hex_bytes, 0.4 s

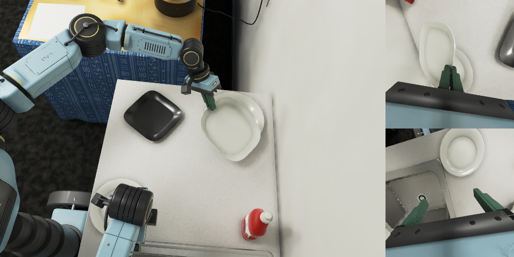R -74 804 130, 0 100 0, 7 0 100, 110. L 128 893 535, 38 85 -37, -63 53 57, 4. Camera 1924, 6 89 45, 100 -7 0

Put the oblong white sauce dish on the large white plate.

8008008008008008000006048D67E8816660563FF3
